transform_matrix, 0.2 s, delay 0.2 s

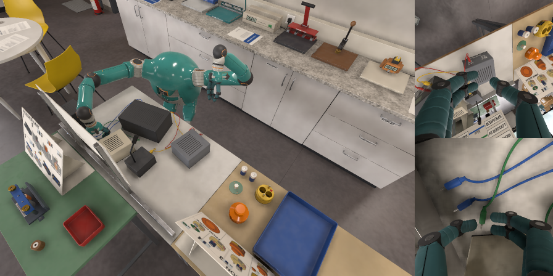R 648 -255 887, 0 1 -100, -81 58 0, 20, tips 0 -19 129, 12 18 130, -12 18 130. L 399 379 1157, 48 0 -88, 69 62 37, 19, tips 0 19 145, 12 -18 146, -12 -17 146. Base. Camera 1229 518 1931, -58 -11 -81, -23 97 3
right matrix: -0.580 -0.815 0.000 0.648 -0.815 0.580 0.009 -0.255 -0.007 0.005 -1.000 0.887; gripper: 0.020; thumb: 0.000 -0.019 0.129; index: 0.012 0.018 0.130; middle: -0.012 0.018 0.130
left matrix: -0.543 0.691 0.476 0.399 0.785 0.619 -0.002 0.379 -0.296 0.373 -0.879 1.157; gripper: 0.019; thumb: 0.000 0.019 0.145; index: 0.012 -0.018 0.146; middle: -0.012 -0.017 0.146
base: 0.000 0.000 0.000

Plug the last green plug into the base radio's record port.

right matrix: -0.569 -0.822 0.002 0.646 -0.822 0.569 0.010 -0.258 -0.010 0.004 -1.000 0.854; thumb: 0.000 -0.020 0.130
left index: 0.012 -0.017 0.146; middle: -0.012 -0.018 0.146
